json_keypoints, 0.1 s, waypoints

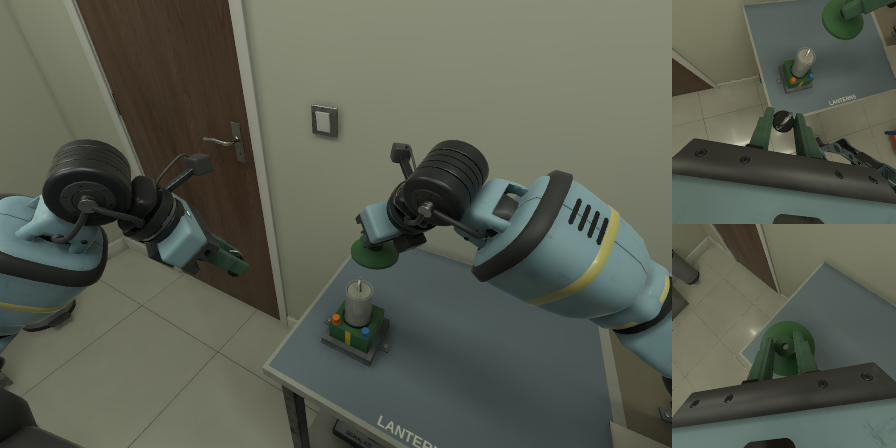R 550 92 303, 46 40 -80, 67 -74 1, 27. L 425 287 304, 46 -35 -82, -61 -79 0, 28. Base. Camera 134 29 629, 77 25 -58, 31 -95 0
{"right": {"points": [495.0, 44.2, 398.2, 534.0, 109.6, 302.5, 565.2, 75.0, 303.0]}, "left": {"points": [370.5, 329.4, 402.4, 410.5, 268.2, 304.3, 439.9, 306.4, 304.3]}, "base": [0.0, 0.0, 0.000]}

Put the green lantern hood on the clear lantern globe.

{"right": {"points": [494.8, 42.1, 398.3, 537.7, 103.8, 303.0, 562.1, 76.1, 303.2]}, "left": {"points": [370.5, 327.2, 402.9, 413.3, 270.0, 304.6, 437.0, 300.8, 304.6]}, "base": [-19.3, 26.0, 0.076]}
